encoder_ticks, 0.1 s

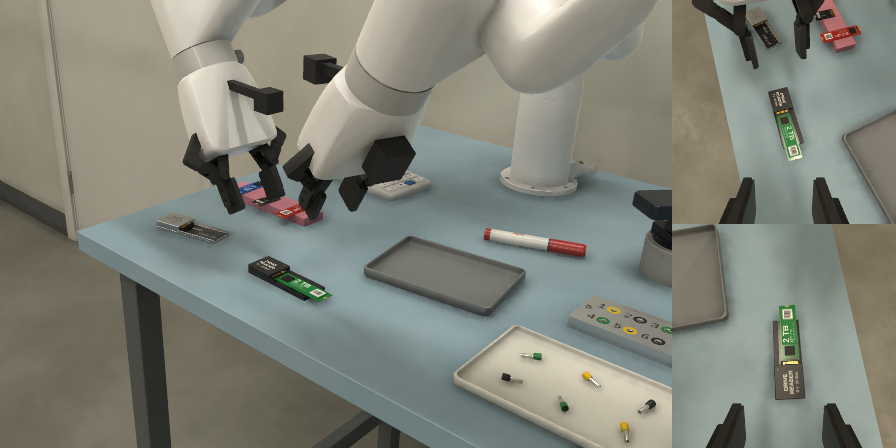R joints 41 36 -31 96 48 76 -135, 546 -78 101, -31 41 -86, 81 59 -2, 54. L joints 51 -4 -23 142 49 23 -81, 467 79 157, 21 -48 -85, -92 -40 0, 40. Camera 569 772 433, -14 -90 -41, -99 14 3
2519,2454,1691,3137,2589,2907,514,54,2631,2003,1791,3662,2609,2313,1127,40

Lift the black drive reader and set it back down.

2498,2478,1706,3109,2594,2925,484,54,2631,2003,1791,3661,2609,2314,1126,40
